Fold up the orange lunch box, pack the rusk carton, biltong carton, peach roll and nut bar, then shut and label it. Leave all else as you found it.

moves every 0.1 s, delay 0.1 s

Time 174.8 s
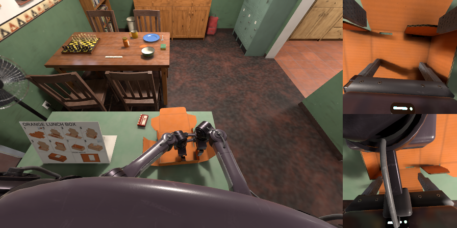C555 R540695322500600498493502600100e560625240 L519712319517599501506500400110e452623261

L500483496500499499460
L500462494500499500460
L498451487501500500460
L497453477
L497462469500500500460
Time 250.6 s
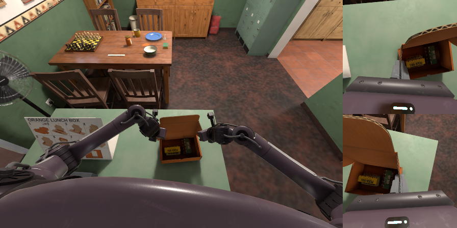C555 R542668331487587548596500528002e609600244 L481667327504596528599500485002e409608275

R489500498500521500500 L511500499500479499500e511465551
R490501497503513500500 L506501497503486500500e505473534
R495503493507504500500 L502503493506495500500e499490510
R497505490510499501500e521479506 L501505490510500500500
R498507487512498501500e518478509 L501507488512500500500
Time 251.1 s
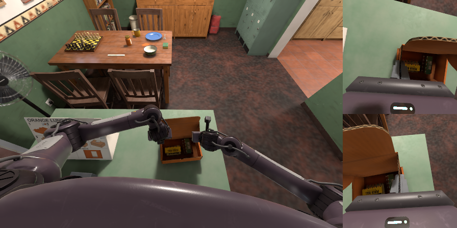C555 R538669329500583556600500500002e606603243 L484668325496594535599500512002e413598292

R498508487513497500500e509486508 L501508488513500501500
R498510488513498500500e501496506 L502509488513501501500
R498511488514498501500e494506503 L502510487514501500500
R499512487515498500500e489514497 L501512486514500500500e509478526
R499514487516498500500 L501514486515500501500e525481530
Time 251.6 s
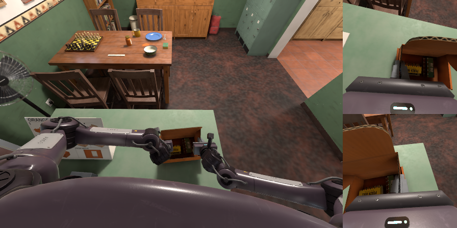C555 R539673323498565576600503501002e610597247 L485673319494580559599498512002e410594294

R499517487519499500500 L500517486518501501500
R499518487521499499500 L499520487520501501500
R500519488521499499500 L500520489520501502500
R499518491519499500500 L500519491518501501500
R498514494515499500500e469522485 L500516493514500500500
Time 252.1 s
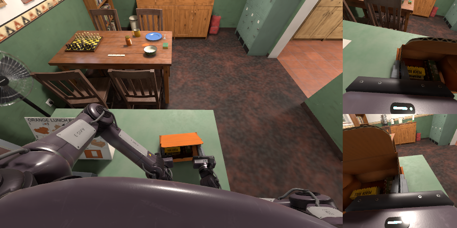C555 R539683316496531595600504503002e597611242 L485682313492552585599497511002e434592305

R498510496510500499500e475516484 L500512495510500500500
R498506497505500499500e486508491 L500507497
L500503499500501500500
hold
hold
R498500500499500499516
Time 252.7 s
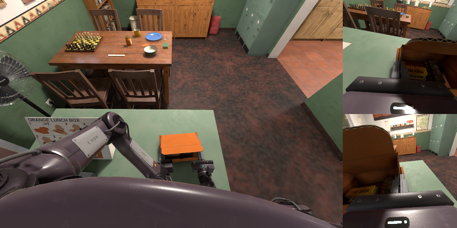C555 R539687315496517599600504504002e586618236 L485686312492539592599496510002e445598301

hold
hold
hold
hold
L500501499
R500499496
